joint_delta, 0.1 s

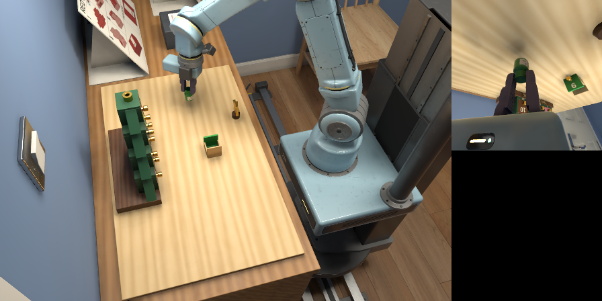R joints 35 18 3 114 -6 56 -107, 436 -210 886, 8 11 -99, -81 59 0, 18. Torso joints 381. Camera 552 618 1678, -16 -59 -79, -97 25 0

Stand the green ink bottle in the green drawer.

R479460531536488512460496
